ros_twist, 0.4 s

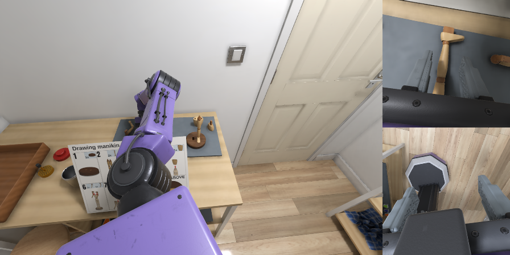R 435 -300 371, 0 0 -100, 0 -100 0, 94. L 133 651 64, -25 -54 -80, -91 42 0, 42. Base. Head 62 47. Camera 88 71 721, 32 61 -73, 88 -47 0

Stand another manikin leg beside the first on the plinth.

right_twist: {linear: {x: 0.000, y: 0.000, z: 0.000}, angular: {x: 0.00, y: 0.00, z: 0.00}}
right_gripper: {position: 0.094}
left_twist: {linear: {x: -0.012, y: -0.029, z: -0.045}, angular: {x: 0.00, y: 0.00, z: 0.00}}
left_gripper: {position: 0.042}
cmd_vel: {linear: {x: 0.000, y: 0.000}, angular: {z: 0.000}}
head: {pan: 0.00, tilt: 0.00}
